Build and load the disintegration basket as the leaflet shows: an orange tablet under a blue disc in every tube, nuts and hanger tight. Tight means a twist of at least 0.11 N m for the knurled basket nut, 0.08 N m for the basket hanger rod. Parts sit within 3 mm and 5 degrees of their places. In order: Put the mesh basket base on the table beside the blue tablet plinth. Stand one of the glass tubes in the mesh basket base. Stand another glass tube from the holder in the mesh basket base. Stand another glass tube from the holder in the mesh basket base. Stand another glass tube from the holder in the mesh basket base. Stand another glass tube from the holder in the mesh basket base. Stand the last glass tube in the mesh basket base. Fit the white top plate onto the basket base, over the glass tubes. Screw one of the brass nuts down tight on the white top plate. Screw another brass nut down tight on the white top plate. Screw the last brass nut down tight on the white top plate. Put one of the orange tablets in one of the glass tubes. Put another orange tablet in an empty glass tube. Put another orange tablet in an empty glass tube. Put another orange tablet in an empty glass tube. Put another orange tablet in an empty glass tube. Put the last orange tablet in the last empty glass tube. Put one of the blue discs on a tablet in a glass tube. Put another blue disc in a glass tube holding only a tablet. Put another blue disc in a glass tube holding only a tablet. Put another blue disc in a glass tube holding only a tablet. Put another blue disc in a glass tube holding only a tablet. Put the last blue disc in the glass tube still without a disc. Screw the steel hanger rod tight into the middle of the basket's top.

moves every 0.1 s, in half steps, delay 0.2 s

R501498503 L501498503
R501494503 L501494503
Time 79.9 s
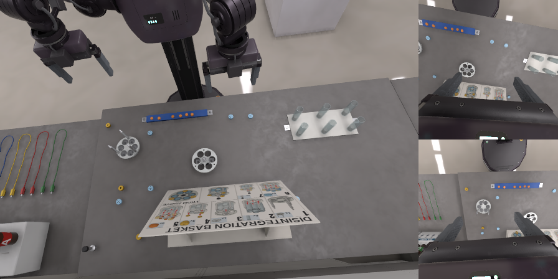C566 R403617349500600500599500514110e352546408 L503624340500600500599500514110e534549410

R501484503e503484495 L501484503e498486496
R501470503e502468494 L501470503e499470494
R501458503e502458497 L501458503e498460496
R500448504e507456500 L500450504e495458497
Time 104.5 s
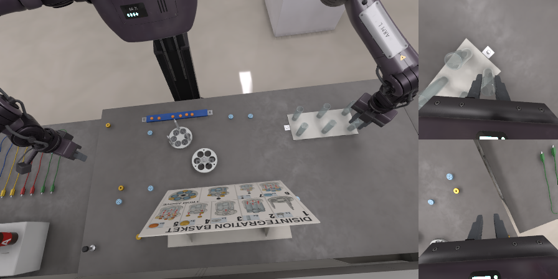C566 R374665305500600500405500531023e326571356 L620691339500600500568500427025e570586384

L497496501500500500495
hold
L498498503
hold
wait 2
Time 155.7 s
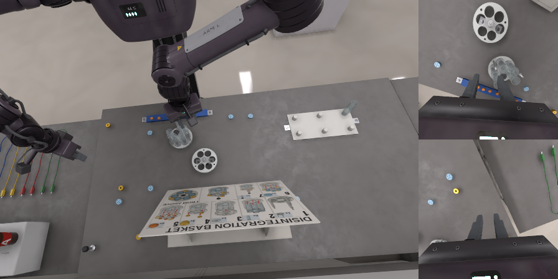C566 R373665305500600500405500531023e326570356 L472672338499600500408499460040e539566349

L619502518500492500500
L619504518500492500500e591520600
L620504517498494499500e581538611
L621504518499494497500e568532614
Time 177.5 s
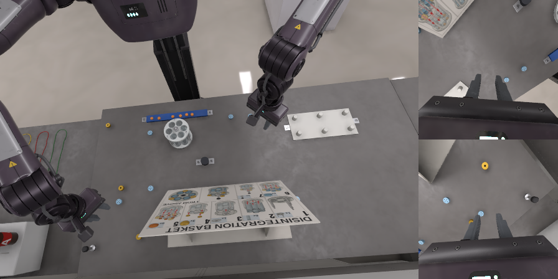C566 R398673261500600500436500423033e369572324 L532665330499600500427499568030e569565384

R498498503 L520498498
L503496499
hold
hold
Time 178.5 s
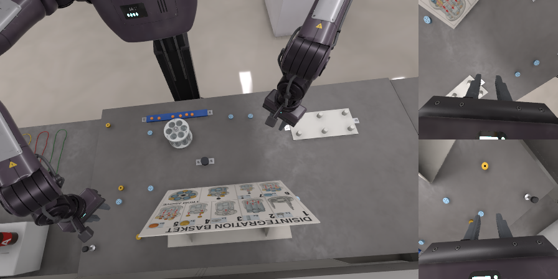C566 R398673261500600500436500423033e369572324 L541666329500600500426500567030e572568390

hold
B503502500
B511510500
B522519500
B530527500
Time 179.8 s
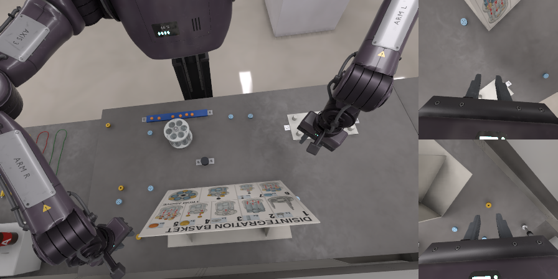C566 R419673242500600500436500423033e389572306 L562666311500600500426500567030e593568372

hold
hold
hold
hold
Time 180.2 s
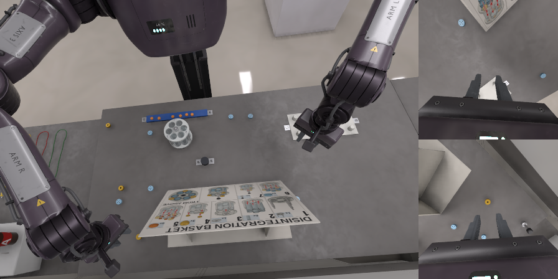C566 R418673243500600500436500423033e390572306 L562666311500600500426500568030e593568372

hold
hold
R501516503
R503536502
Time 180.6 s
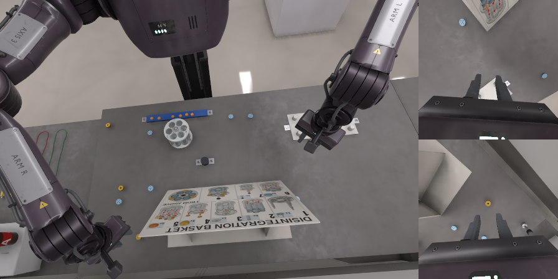C566 R419673243500600500436500423033e390572306 L562665311500600500426500568030e593568372

R502554504
R500562504
R500556504
R500540504
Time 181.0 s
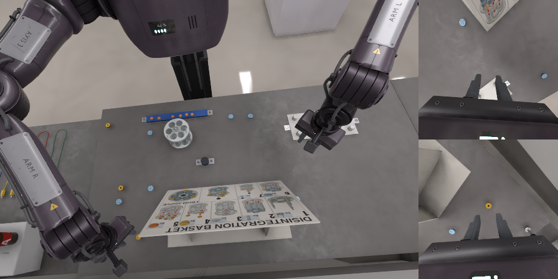C566 R419681243500600500436500423033e392577305 L562666311500600500426500568030e593568372

R498520503
R499504502
hold
hold
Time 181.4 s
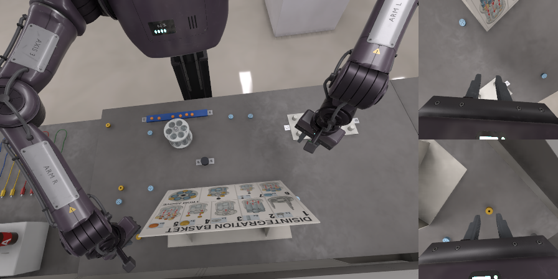C566 R420690243500600500436500423033e395583305 L562665311500600500426500568030e593568372

R499508502
R498520499
R497534501
R499540502
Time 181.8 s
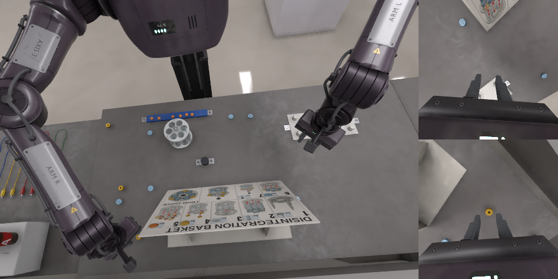C566 R420692243500600500436500423033e396585304 L562665311500600500426500568030e593568372

R501532503
R498520503
hold
hold
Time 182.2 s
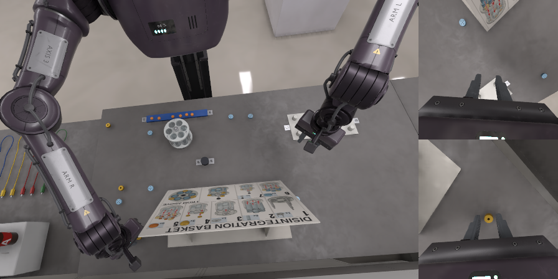C566 R420699242500600500436500423033e399589305 L562666311500600500426500568030e593568372

R498498503500500500483
hold
hold
hold
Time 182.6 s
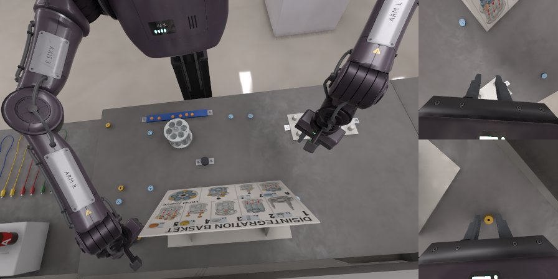C566 R420700243500600500436500423033e400590305 L562665311500600500426500568030e593568372

hold
hold
hold
R498498503500500500495
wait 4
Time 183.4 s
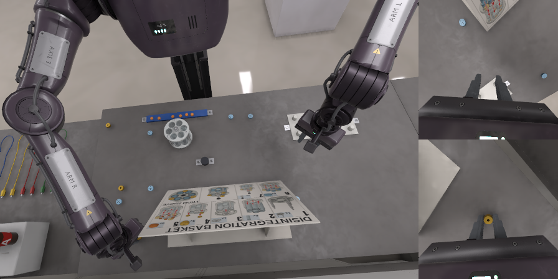C566 R420700242500600500436500423019e400590305 L562666311500600500426500568030e593568372

hold
R498496506
hold
R498498503
hold
R498496503
R498484503
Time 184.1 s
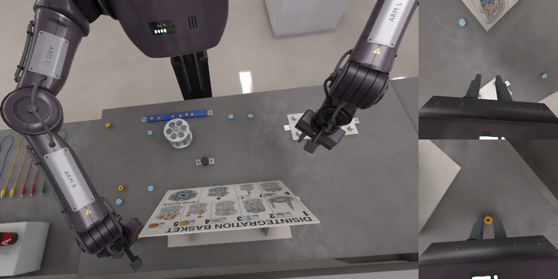C566 R420700243500600500436500423019e400590305 L562665311500600500426500568030e593568372

R498466503
R498436503
R498408503
R497392505
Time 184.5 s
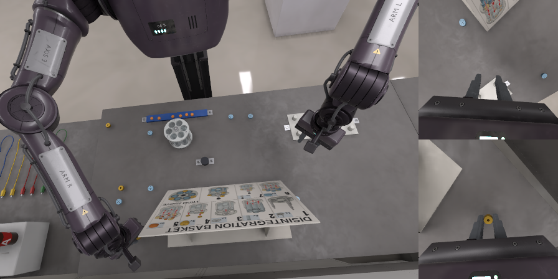C566 R420695243500600500436500423019e396584304 L562666311500600500426500568030e593568372

R497386508
R500386514500494500500
R501394529500484500500
R504426564502464501500
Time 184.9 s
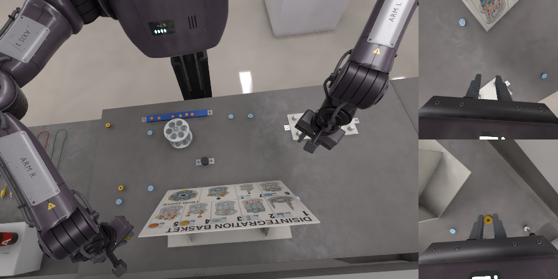C566 R420674243500600500436500423019e390573306 L562665311500600500426500568030e593568372

R509464598503446499500
R509496612503438499500
R510514615502434501500
R512522616500434500500
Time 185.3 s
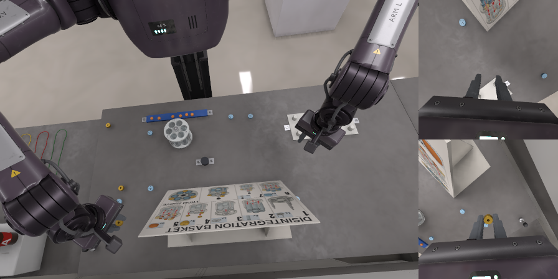C566 R422657259500600499464500407019e375560314 L562666311500600500426500568030e593568372

R512520616501436498500
R511518609503440499500
R510516596502446501500
R507512571500460500500
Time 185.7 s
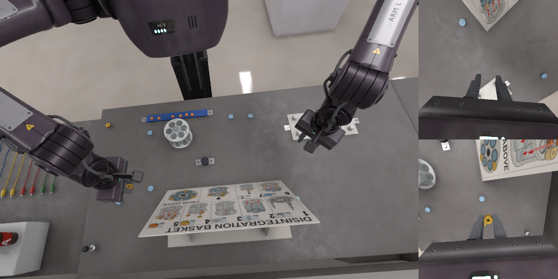C566 R424662284500600500513500401019e366560320 L562665311500600500426500568030e593568372

R503508544501476498500
R500504522501490498500
hold
hold
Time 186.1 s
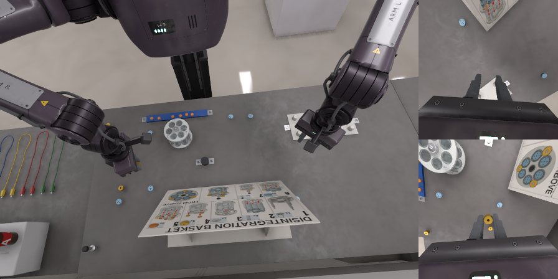C566 R426664297500600500538500408019e364561321 L562665311500600500426500568030e593568372

R499498502500500500500
hold
B493505500
B482514500
B470524500
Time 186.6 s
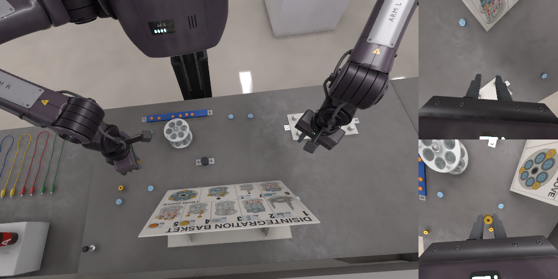C566 R426664298500600500539500408019e365561322 L562666311500600500426500568030e594568373

B462530501
B457533501
B458532501
B464528500
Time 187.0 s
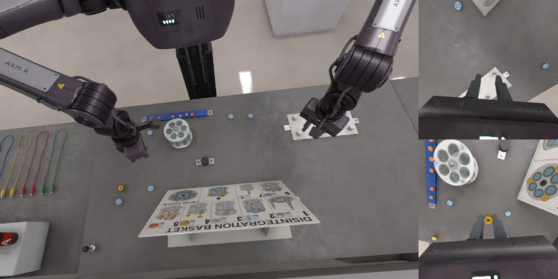C566 R435664314501600500539500408019e375561340 L571665327500600500426500567030e604568391

B475520500
B487511500
hold
hold
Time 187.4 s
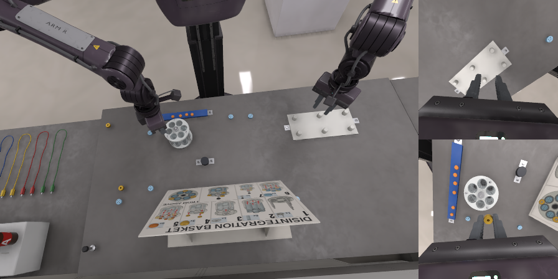C566 R445664330500600500540500408019e383561353 L581665344500600500426500567030e611568403

hold
hold
hold
hold
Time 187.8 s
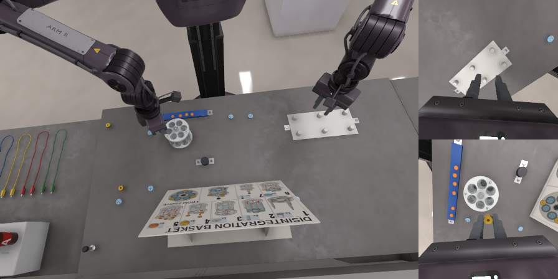C566 R444665328501600501539500408019e382561352 L580666341500600500426500567030e611568403

hold
hold
hold
hold
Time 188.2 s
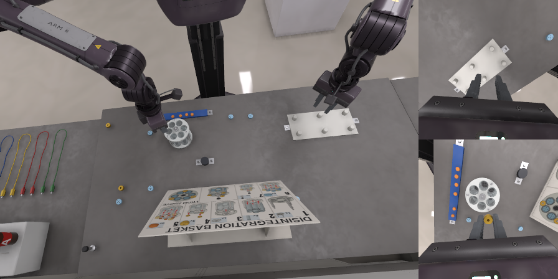C566 R445664330500600500539500408019e383561352 L580665343500600500426500567030e611568404

R498506503
R498514503
R499518502
R497520501e502520494
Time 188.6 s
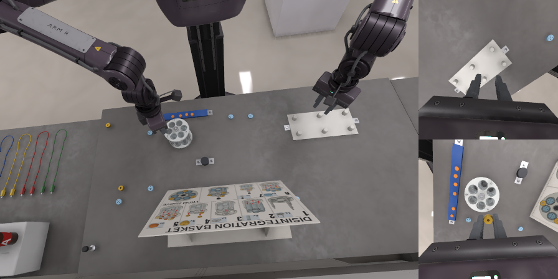C566 R444666329500600500539500408019e383562352 L580665343500600500426500567030e611568404

R496522500e499526494
R496520500e500522496
R497518501e503514495
R499516502e503512495
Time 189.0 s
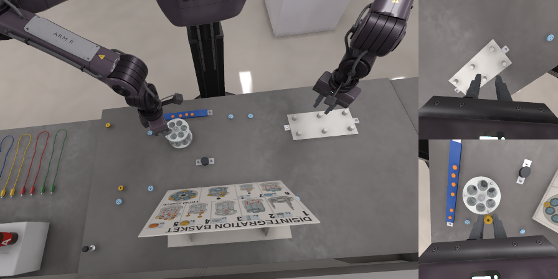C566 R444670329500600500539500408019e383566351 L580665343500600500426500567030e611568404

R499508502
hold
hold
hold
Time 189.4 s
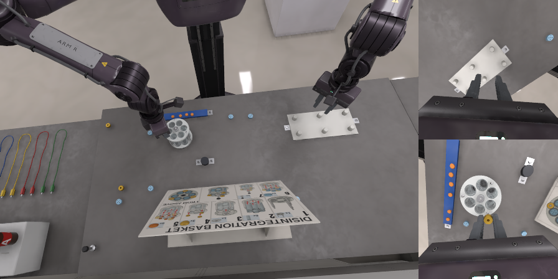C566 R444673329500600500539500408019e383568351 L580665343500600500426500567030e611568404

hold
R498510503
R497520505e503520495
R497520505e499524497
R498516503e502518497
R499512502e505516496
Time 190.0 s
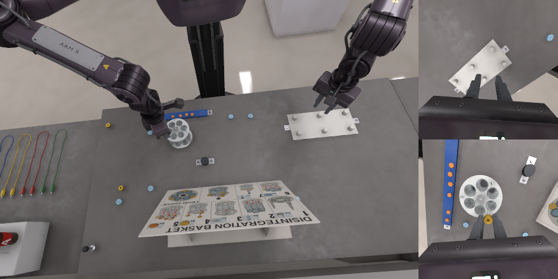C566 R444676329500600500539500408019e383571350 L580665343500600500426500567030e611568404

R499510502
R498506503
hold
hold
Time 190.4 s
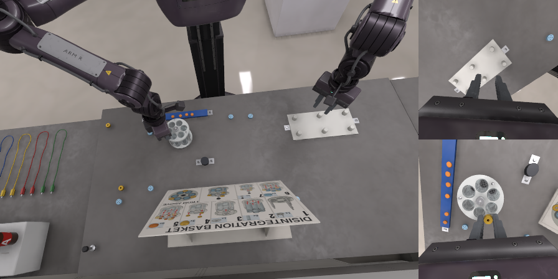C566 R444679329500600500539500408019e383573350 L580666343500600500426500567030e611568404

R498500503500546500500
R499500502500592500500
R499500502500606500500
R499500502500606500500e500514500
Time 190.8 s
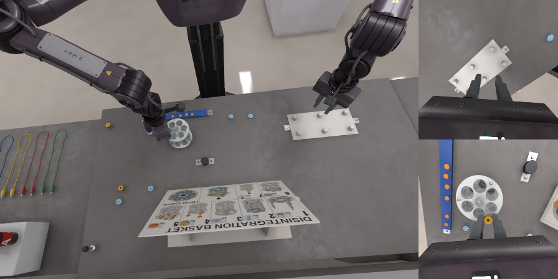C566 R444679329500600500516500401019e382574351 L580666343500600500426500567030e611568404

R499500502500606500500
R499500502500608500500
R499500502500608500500e498510499
R499500502500608500500
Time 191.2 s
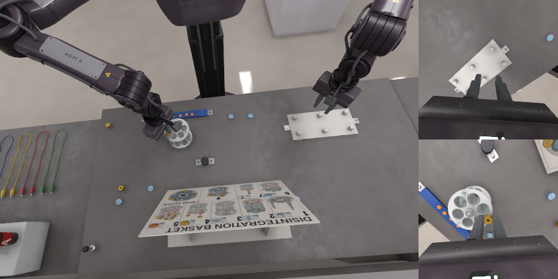C566 R444679329500600500438500421019e381578351 L580666343500600500426500567030e611568403

R499500502500606500500
R499500502500606500500
R498500503498608499500
R498500503498608499500e499506502
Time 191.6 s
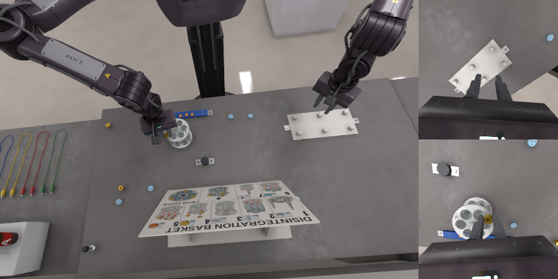C566 R443679329500600500400500493019e380581352 L580665343500600500426500567030e611568404

R498500503501606498500
R499500502501606498500
R499500502500608500500
R499500502500608500500
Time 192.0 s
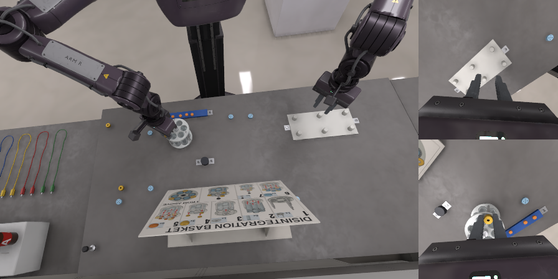C566 R443679329500600500427500569019e379583353 L580666343500600500426500567030e611568404

R498500503500608500500e503508499
R498500503500606500500
R501500503500606500500
R501500503501608498500e505498496
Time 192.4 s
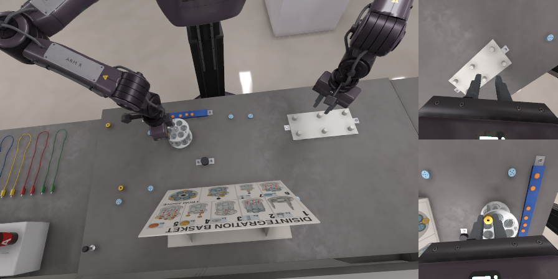C566 R443679329500600500502500600019e378585354 L580665343500600500426500567030e611568404

R501500503501608498500
R501500503500606500500e502498497
R501500503500606500500
R501500503500604500500
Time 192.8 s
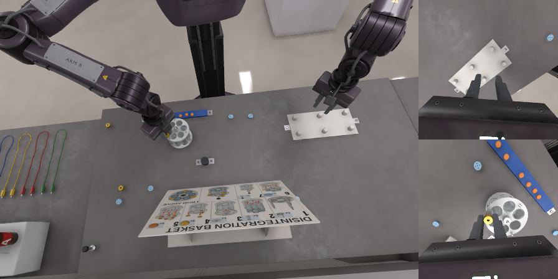C566 R443679330500600500575500566019e379585354 L580665343500600500426500567030e611568404

R501500503500590500500
R501500503501568498510
R501500503500538500506
R499500502500512500500
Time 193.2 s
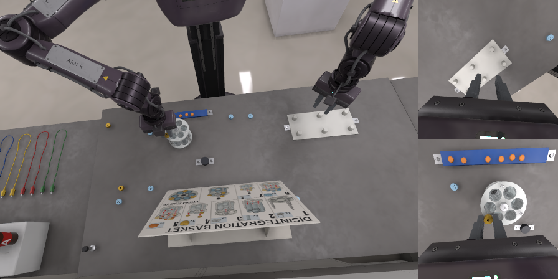C566 R443679330500600500600500499019e378587354 L580665343500600500426500567030e611568404

hold
hold
hold
R499498502498492499500
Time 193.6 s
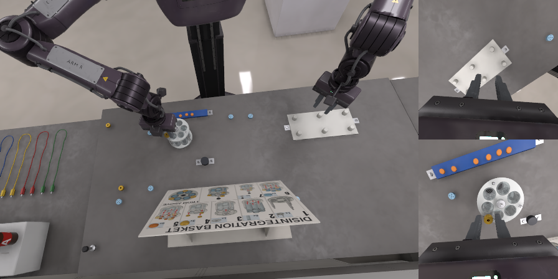C566 R443679330500600500599500489029e378588355 L580665343500600500426500567030e611568404

R499498502498454499500e502490497
R499498502500412500500
R499498502500396500500
R499500502500394500500
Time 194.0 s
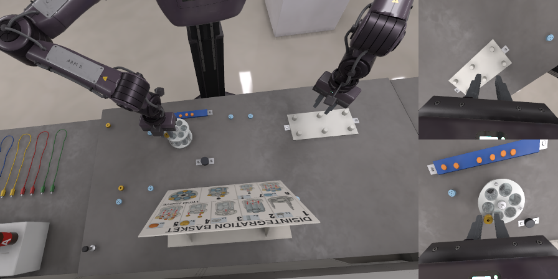C566 R443679330500600500599500514025e378586354 L580665343500600500426500567030e611568404

R499500502500392500500e507490493
R499498502500392500500
R499498502500394500500
R499500502500394500500e504486493
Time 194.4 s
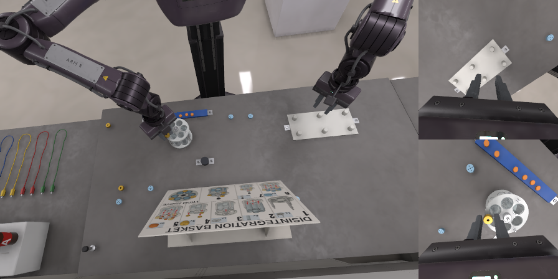C566 R443679330500600500565500576025e379585354 L580666343500600500426500567030e611568404

R499500502498392499500
R499498502498392499500
R496498502499392502500e507484493
R499500502499394502500
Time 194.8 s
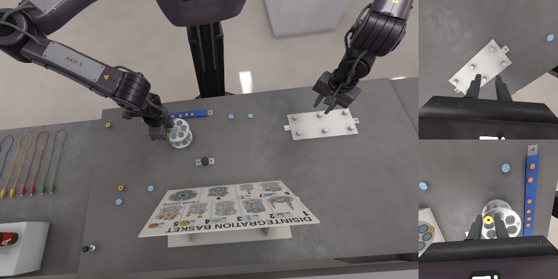C566 R444679329501600500477500597025e379582353 L580665343500600500426500567030e611568404

R500500500500394500500
R499500502500392500500
R499498502498392499500e505486496
R498498503500394500500
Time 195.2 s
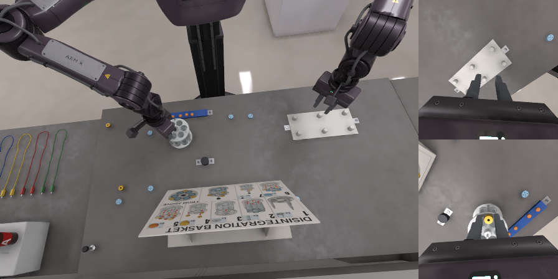C566 R443679329500600500413500549025e380579352 L580666343500600500426500567030e611568404

R498498503500394500500
R499498502500392500500
R499498502500392500500e509484494
R499500502500392500500
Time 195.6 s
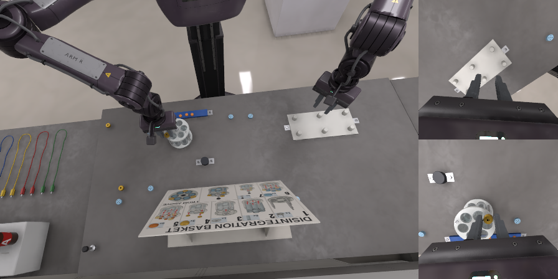C566 R443679330500600500402500479025e381577351 L580665343500600500426500567030e611568404

R499498502500392500500
R499498502500394500500e509482494
R499500502500394500500
R499500502500392500500e501502498
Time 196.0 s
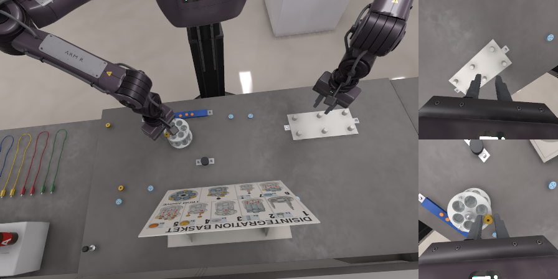C566 R443679329500600500450500413025e382574350 L580665343500600500426500567030e611569404

R498500503500392500500
R498498503500396500491
R500498500500412500500
R499500502500432500500
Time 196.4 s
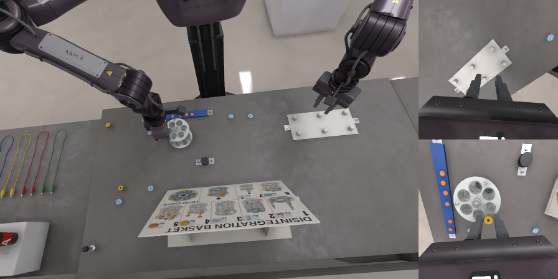C566 R443679329500600500540500408025e383572350 L580666343500600500426500567030e611568404

R499498502500462500500
hold
hold
R499498502500500500495
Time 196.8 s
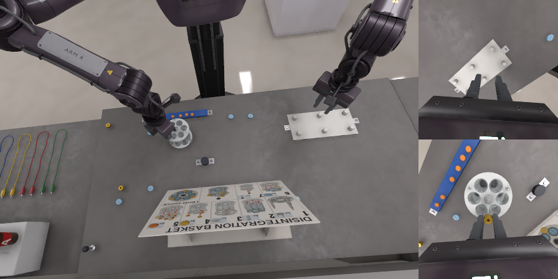C566 R443679329500600500574500433019e384571350 L580666343500600500426500567030e611568404

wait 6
R500498500500550500500e501504498
R500498500500600500500
R499498502500614500500
R499498502500614500500e493516503
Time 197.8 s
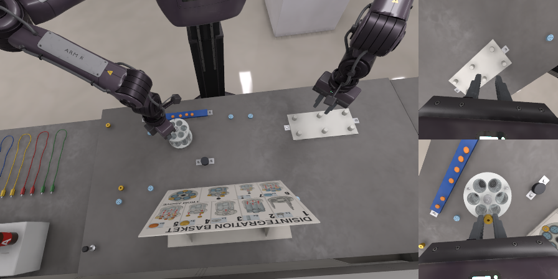C566 R444679329500600500553500415019e383572350 L580666343500600500426500567030e611568404

R499498502498616499500
R499498502498616499500e495514504
R499498502500616500500
R499498502500616500500
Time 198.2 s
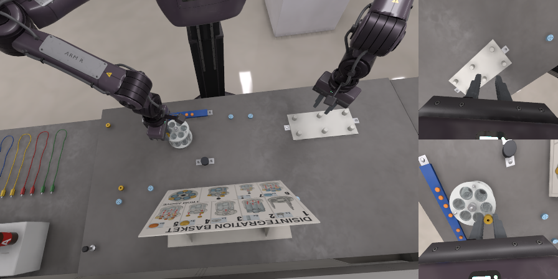C566 R444679329500600500468500405019e382576351 L580665343500600500426500567030e611568404

R499498502500616500500e496512502 Le499500494
R499498502500616500500
R499498502498616499500
R498498503498616499500e498514503
